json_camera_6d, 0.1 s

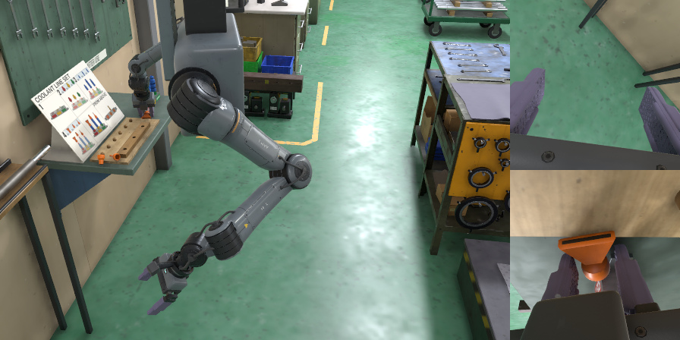R -499 -259 2235, -4 54 84, -99 6 -9, 39. L -284 331 1300, -66 63 40, -36 -73 58, 94. Base. Camera 1791, -1 -85 -53
{"right": {"position": [-0.499, -0.259, 2.235], "rotation": [0.103, 0.838, -0.535, -0.994, 0.064, -0.091], "gripper": 0.039}, "left": {"position": [-0.284, 0.331, 1.300], "rotation": [-0.659, -0.239, -0.713, -0.357, -0.735, 0.577], "gripper": 0.094}, "base": [0.000, 0.000, 0.000]}

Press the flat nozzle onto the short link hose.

{"right": {"position": [-0.499, -0.260, 2.236], "rotation": [0.103, 0.839, -0.535, -0.994, 0.064, -0.091], "gripper": 0.003}, "left": {"position": [-0.284, 0.331, 1.300], "rotation": [-0.659, -0.239, -0.713, -0.357, -0.735, 0.577], "gripper": 0.094}, "base": [0.000, 0.000, 0.000]}
